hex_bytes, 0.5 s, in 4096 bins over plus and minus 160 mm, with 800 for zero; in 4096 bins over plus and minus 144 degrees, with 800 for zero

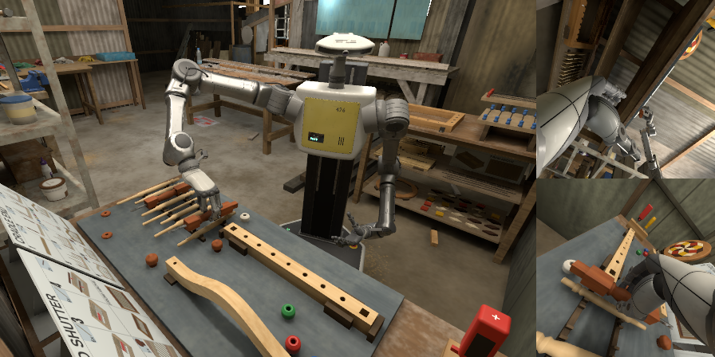R -175 550 741, 3 99 -15, 72 -12 -68, 21, tips 16 32 133, 26 69 135, 7 69 135, -12 47 60. L 335 760 951, -63 -77 -10, 50 -50 70, 104, tips 9 10 133, 25 -112 135, 6 -113 135, -11 -113 131. Base. Camera 1395, 1 49 87, 100 -2 0

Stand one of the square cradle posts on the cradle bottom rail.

80FD597347EC7497D2F0F800800800800800800800800800800800800800800800800800800000800800800800800800800800800800800800800800800
